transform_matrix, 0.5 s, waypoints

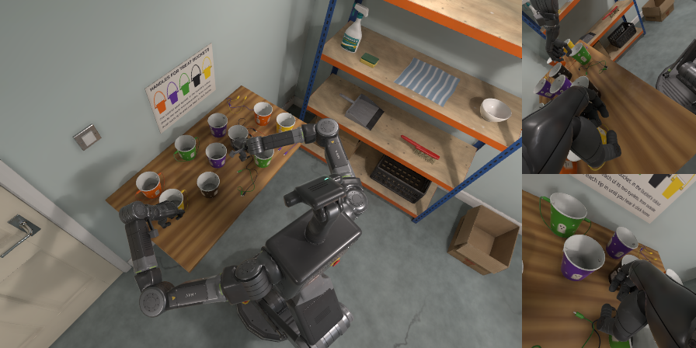R 564 -100 940, 1 5 -100, 99 -13 1, 12, tips 18 28 106, 18 66 108, 6 44 74, -10 40 66, -22 39 59. L 426 325 964, -5 -1 -100, -4 100 -1, 12, tips 17 -28 107, 18 -66 107, 6 -43 74, -10 -40 66, -21 -38 59. Base. Camera -122 376 2143, 38 -36 -85, -60 -80 7
right matrix: 0.126 0.992 0.013 0.564 0.991 -0.127 0.048 -0.100 0.049 0.007 -0.999 0.940; gripper: 0.012; thumb: 0.018 0.028 0.106; index: 0.018 0.066 0.108; middle: 0.006 0.044 0.074; ring: -0.010 0.040 0.066; little: -0.022 0.039 0.059
left matrix: -0.998 -0.040 -0.051 0.426 -0.039 0.999 -0.007 0.325 0.051 -0.005 -0.999 0.964; gripper: 0.012; thumb: 0.017 -0.028 0.107; index: 0.018 -0.066 0.107; middle: 0.006 -0.043 0.074; ring: -0.010 -0.040 0.066; little: -0.021 -0.038 0.059
base: 0.000 0.000 0.000

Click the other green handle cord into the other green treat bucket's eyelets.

right matrix: 0.126 0.992 0.008 0.570 0.991 -0.126 0.048 -0.101 0.049 0.002 -0.999 0.936; middle: 0.006 0.043 0.074; ring: -0.010 0.040 0.065; little: -0.021 0.038 0.059
left matrix: -0.998 -0.039 -0.056 0.433 -0.039 0.999 -0.006 0.325 0.056 -0.004 -0.998 0.961; middle: 0.006 -0.043 0.075; ring: -0.010 -0.040 0.065; little: -0.021 -0.039 0.059
base: -0.015 0.001 0.000
